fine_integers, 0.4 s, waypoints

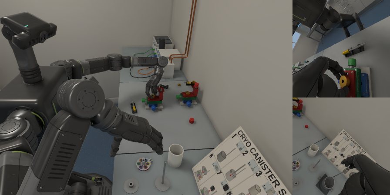R 382 -307 357, 0 0 -100, 98 20 0, 96, tips 15 -12 123, 21 106 124, 4 106 125, -13 107 122, -28 104 102. L 512 349 83, 15 -21 -97, 80 60 0, 25, tips 16 -28 123, 23 -69 125, 6 -67 125, -10 -40 58, -22 -40 52. Base. Camera 382 -626 746, 7 82 -57, 100 -8 2
38250,-30654,35716,-19842,-24338,5,9600,1495,-1204,12306,2111,10566,12424,395,10633,12532,-1254,10669,12163,-2814,10436,10223,51213,34893,8321,13005,25964,-1748,2489,1593,-2794,12337,2341,-6863,12521,582,-6702,12458,-951,-4020,5805,-2159,-4000,5243,0,0,0

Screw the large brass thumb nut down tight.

38154,-30627,35767,-19846,-24332,-31,9600,1492,-1200,12307,2113,10562,12425,393,10631,12533,-1256,10666,12164,-2815,10434,10224,51028,35108,8521,4328,28615,-481,2812,1578,-2654,12328,2332,-7014,12516,581,-6909,12454,-993,-4070,5760,-2107,-4057,5199,38,6,-9
